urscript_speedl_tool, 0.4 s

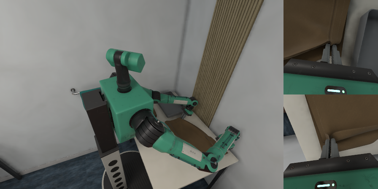R 609 1039 600, -9 100 -3, -35 0 94, 3. L 382 1043 940, -38 91 -16, -36 1 93, 7. Base. Camera 1080, -2 62 79, 100 2 0

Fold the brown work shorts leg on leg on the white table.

speedl(in_tool([-0.003, 0.001, 0.002, 0.00, 0.00, 0.00]), a=5) # right
rq_move(255) # right
speedl(in_tool([-0.005, -0.001, 0.001, 0.00, 0.00, 0.00]), a=5) # left
rq_move(243) # left
set_base([0.000, 0.000, 0.000])
